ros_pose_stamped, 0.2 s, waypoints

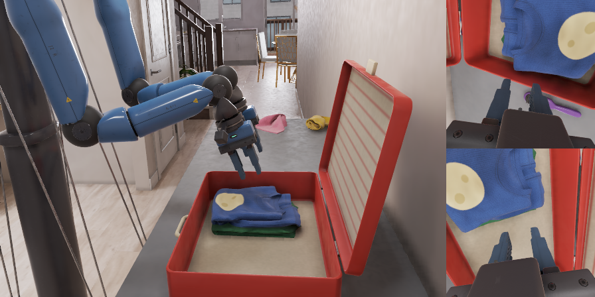R 516 -84 185, 34 0 -94, 94 1 34, 32. L 516 85 184, 34 0 -94, -94 0 -34, 32. Base. Camera 575 -1036 574, -12 94 -32, 99 11 -4
right_pose: {position: {x: 0.5164, y: -0.0843, z: 0.1848}, orientation: {x: 0.695, y: 0.699, z: 0.122, w: 0.121}}
right_gripper: {position: 0.0321}
left_pose: {position: {x: 0.5161, y: 0.0850, z: 0.1842}, orientation: {x: -0.695, y: 0.698, z: -0.119, w: 0.122}}
left_gripper: {position: 0.0316}
base: {forward: 0.0000, left: 0.0000, turn_left: 0.000}

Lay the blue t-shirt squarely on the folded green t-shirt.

right_pose: {position: {x: 0.5165, y: -0.0845, z: 0.1614}, orientation: {x: 0.696, y: 0.699, z: 0.120, w: 0.116}}
left_pose: {position: {x: 0.5158, y: 0.0847, z: 0.1609}, orientation: {x: -0.696, y: 0.699, z: -0.117, w: 0.117}}
base: {forward: 0.0002, left: 0.0000, turn_left: 0.000}
